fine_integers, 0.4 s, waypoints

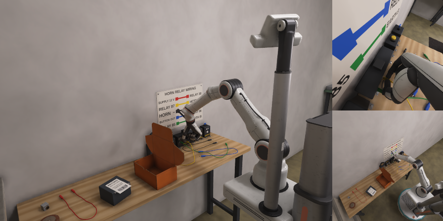R 769 -17 38, 22 35 -91, 10 -94 -34, 0, tips 24 54 154, 26 78 157, 9 64 89, -14 61 79, -31 60 72. Base. Camera -528 894 761, 83 -48 -28, -51 -86 -5
76881,-1712,3802,-27626,-868,-3383,0,2391,5360,15427,2607,7776,15681,934,6372,8893,-1420,6142,7897,-3136,5977,7208,0,0,0

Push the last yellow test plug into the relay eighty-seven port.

77856,-1516,4015,-27618,-908,-3442,0,3037,8234,13632,3223,5076,13785,931,6370,8903,-1433,6159,7832,-3095,5966,7144,9,-1,0
